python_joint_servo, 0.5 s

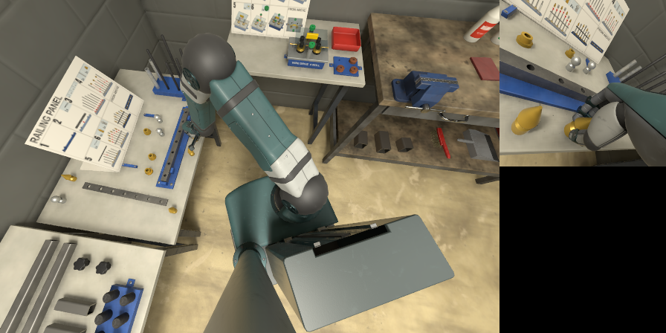R joints -31 49 116 -25 -4, 511 288 33, 7 0 -100, 83 56 6, 12, tips 15 32 124, 24 58 125, 6 59 125. Torso joints 648. Base. Camera -6 158 814, 35 -10 -93, -28 -96 0
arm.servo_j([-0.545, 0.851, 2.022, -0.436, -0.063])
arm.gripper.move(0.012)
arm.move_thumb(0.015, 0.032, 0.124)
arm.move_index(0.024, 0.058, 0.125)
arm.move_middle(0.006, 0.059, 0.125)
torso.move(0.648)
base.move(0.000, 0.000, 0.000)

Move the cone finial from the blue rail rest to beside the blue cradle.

arm.servo_j([-0.544, 0.861, 2.018, -0.444, -0.063])
arm.gripper.move(0.000)
arm.move_thumb(0.016, 0.034, 0.124)
arm.move_index(0.023, 0.056, 0.125)
arm.move_middle(0.006, 0.057, 0.125)
